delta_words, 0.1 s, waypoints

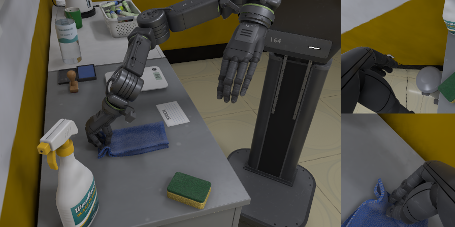R -194 604 669, 5 100 1, -97 5 -25, 2, tips 11 27 105, 18 41 105, 3 43 106, -11 38 102, -24 40 92. L 121 319 537, 0 100 0, 49 0 87, 81, tips 13 10 103, 18 -89 104, 3 -90 105, -11 -90 102, -24 -88 86. Camera 622, 0 59 81, 100 0 0

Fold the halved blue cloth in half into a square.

R right 4 up 9 away 1 tipaway 0 close 2t502516495i499492497m500495498r500500500l500500500 L right 0 tipaway 0
